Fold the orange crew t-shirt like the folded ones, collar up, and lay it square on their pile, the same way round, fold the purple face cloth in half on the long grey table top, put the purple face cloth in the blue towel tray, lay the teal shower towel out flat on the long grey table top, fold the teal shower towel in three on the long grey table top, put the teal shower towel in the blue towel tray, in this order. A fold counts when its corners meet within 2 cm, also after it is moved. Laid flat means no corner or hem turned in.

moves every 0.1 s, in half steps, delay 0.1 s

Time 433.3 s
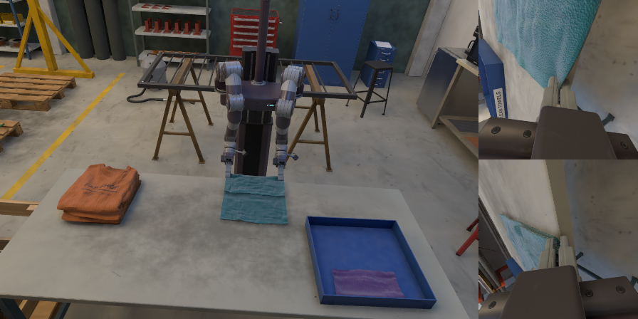C536 R499782597497564423503577564008e505679622 L573781593497564423502577564006e568681615

R499492512507498495500 L500494514507502505500
R500486518509496491500 L500488518509504507500
R499480524511494491500 L499482526513504510500
R499476528513494492500 L500476530515504510500
R500472530515496494500 L500470530515504506500
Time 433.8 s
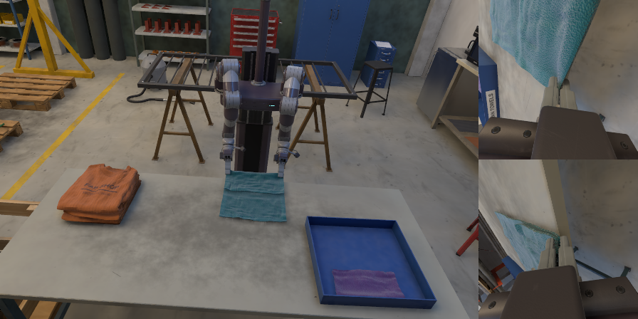C536 R499779602504570428505571570008e501674620 L573778598491570429500572570005e572676613

R502468532519498496500 L500468530518502500500
R500466530520500498500 L500466530522500499500
R501466528522500501500 L500466530525500497500
R501464526524500503500 L501464528525500497500
R501462526526500503500 L501464524525500497500
